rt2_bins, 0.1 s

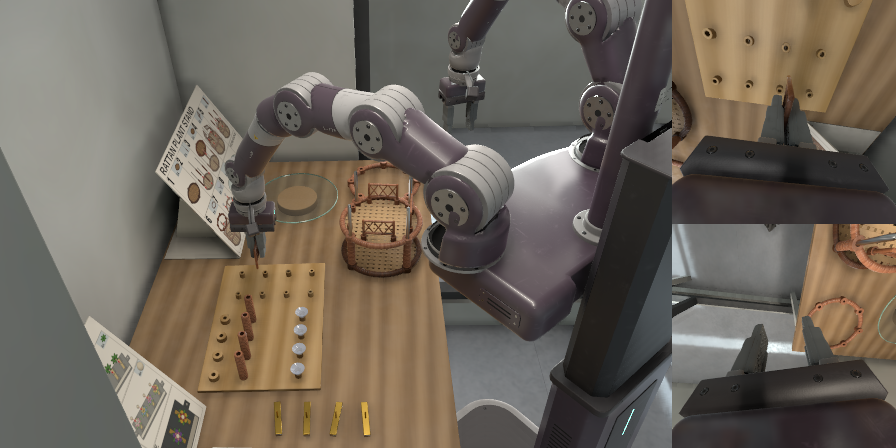R 453 -224 249, 0 0 -100, 39 92 0, 46. L 544 312 100, 1 1 -100, 64 77 1, 9. Base. Camera -406 760 1010, 63 -44 -63, -61 -79 -5

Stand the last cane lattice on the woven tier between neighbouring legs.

0 128 128 128 128 128 128 130 123 107 134 129 128 126 255 128 128 128
